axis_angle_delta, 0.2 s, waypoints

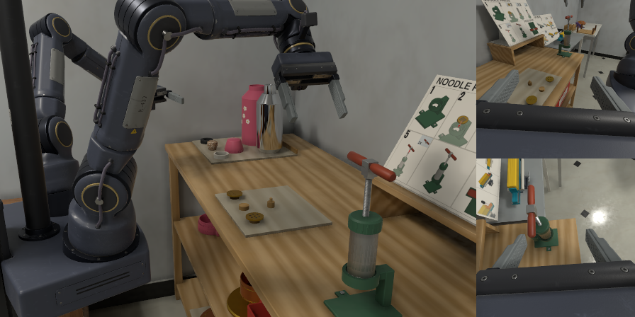R 367 -471 375, -22 -63 -75, -94 35 -1, 90. L 428 215 285, 7 -99 -13, -100 -6 -5, 110. Base. Camera -262 -1044 546, 59 75 -30, 79 -61 0

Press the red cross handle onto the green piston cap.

right position: -0.6 2.6 1.1; rotation: 0.65 0.56 -0.51 0.4
left position: 0.0 0.0 0.0
base: 0.0 0.0 0.0
